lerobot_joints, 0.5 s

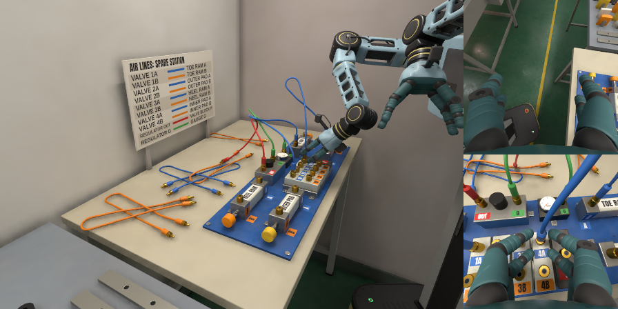R joints 100 18 -128 114 -126 87 50, 471 -143 88, 54 -41 -73, -59 -81 2, 21, tips 19 -18 131, 19 19 131, -19 19 131, -19 -18 131. L joints 142 30 -117 131 -70 102 64, 346 202 311, 22 60 -77, 94 -35 0, 112, tips 19 66 131, 19 -66 131, -19 -66 131, -19 66 131. Torso joints 768. Base. Camera 731 776 495, 1 -92 -40, -100 -1 -2
{"right_j1.pos": 100.3, "right_j2.pos": 18.3, "right_j3.pos": -127.6, "right_j4.pos": 113.7, "right_j5.pos": -126.0, "right_j6.pos": 86.8, "right_j7.pos": 50.3, "right_grip.pos": 19, "right_thumb_x.pos": 19.1, "right_thumb_y.pos": -18.1, "right_thumb_z.pos": 131.4, "right_index_x.pos": 18.6, "right_index_y.pos": 19.0, "right_index_z.pos": 131.0, "right_middle_x.pos": -18.6, "right_middle_y.pos": 18.7, "right_middle_z.pos": 130.7, "right_ring_x.pos": -18.6, "right_ring_y.pos": -18.5, "right_ring_z.pos": 130.9, "left_j1.pos": 142.4, "left_j2.pos": 29.5, "left_j3.pos": -117.2, "left_j4.pos": 131.4, "left_j5.pos": -70.1, "left_j6.pos": 102.0, "left_j7.pos": 64.1, "left_grip.pos": 100, "left_thumb_x.pos": 18.6, "left_thumb_y.pos": 66.1, "left_thumb_z.pos": 131.1, "left_index_x.pos": 18.6, "left_index_y.pos": -66.1, "left_index_z.pos": 131.0, "left_middle_x.pos": -18.6, "left_middle_y.pos": -66.1, "left_middle_z.pos": 131.0, "left_ring_x.pos": -18.6, "left_ring_y.pos": 66.1, "left_ring_z.pos": 131.0, "t1.pos": 768.1, "forward.pos": 0.0, "left.pos": 0.0, "turn_left.pos": 0.0}

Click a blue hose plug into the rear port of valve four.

{"right_j1.pos": 102.1, "right_j2.pos": 21.7, "right_j3.pos": -127.6, "right_j4.pos": 116.5, "right_j5.pos": -126.2, "right_j6.pos": 82.9, "right_j7.pos": 47.6, "right_grip.pos": 19, "right_thumb_x.pos": 19.1, "right_thumb_y.pos": -18.6, "right_thumb_z.pos": 131.0, "right_index_x.pos": 18.6, "right_index_y.pos": 19.2, "right_index_z.pos": 131.2, "right_middle_x.pos": -18.6, "right_middle_y.pos": 18.3, "right_middle_z.pos": 130.6, "right_ring_x.pos": -18.6, "right_ring_y.pos": -18.7, "right_ring_z.pos": 130.7, "left_j1.pos": 142.5, "left_j2.pos": 29.6, "left_j3.pos": -117.1, "left_j4.pos": 131.3, "left_j5.pos": -70.0, "left_j6.pos": 102.2, "left_j7.pos": 64.0, "left_grip.pos": 100, "left_thumb_x.pos": 18.6, "left_thumb_y.pos": 66.1, "left_thumb_z.pos": 131.0, "left_index_x.pos": 18.6, "left_index_y.pos": -66.1, "left_index_z.pos": 131.0, "left_middle_x.pos": -18.6, "left_middle_y.pos": -66.1, "left_middle_z.pos": 131.0, "left_ring_x.pos": -18.6, "left_ring_y.pos": 66.1, "left_ring_z.pos": 131.0, "t1.pos": 767.1, "forward.pos": 0.0, "left.pos": 0.0, "turn_left.pos": 0.0}
